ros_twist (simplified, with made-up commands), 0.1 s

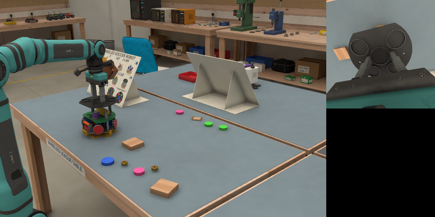R 514 258 170, 0 -1 -100, -15 99 -1, 55. Base. Camera -100 -1189 670, 52 78 -34, 82 -56 -4

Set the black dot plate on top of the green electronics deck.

twist: {linear: {x: 0.006, y: 0.002, z: -0.035}, angular: {x: 0.00, y: 0.00, z: 0.00}}
gripper: {position: 0.044}
cmd_vel: {linear: {x: 0.000, y: 0.000}, angular: {z: 0.00}}
